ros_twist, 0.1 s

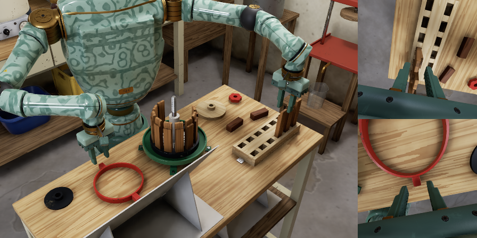R 455 -181 58, 0 0 -100, 35 -94 0, 38. L 573 449 166, 0 0 -100, -94 -35 0, 30. Base. Camera 1391 -283 921, -73 30 -61, 39 92 -1

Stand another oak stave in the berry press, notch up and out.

right_twist: {linear: {x: 0.000, y: 0.000, z: 0.000}, angular: {x: 0.00, y: 0.00, z: 0.00}}
right_gripper: {position: 0.038}
left_twist: {linear: {x: -0.001, y: -0.005, z: -0.079}, angular: {x: 0.00, y: 0.00, z: 0.00}}
left_gripper: {position: 0.030}
cmd_vel: {linear: {x: 0.000, y: 0.000}, angular: {z: 0.00}}
